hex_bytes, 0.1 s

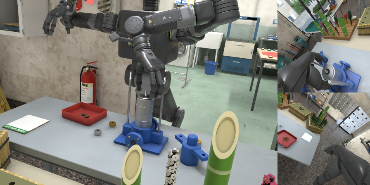R -378 132 1249, 0 100 0, -50 0 -87, 96, tips 15 -12 123, 21 106 124, 4 106 125, -13 107 122, -28 104 102. L 46 258 805, 0 100 0, -59 0 81, 66, tips 15 -6 124, 24 -87 125, 6 -87 125, -10 -41 65, -22 -39 59. Base. Camera 455, 2 31 95, 100 -7 0

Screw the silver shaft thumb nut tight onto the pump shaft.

8008008008008008000008008008008008008008008008008008008008008008008018016DC80080080051E800800800800800800800800800800800800800800800800800800
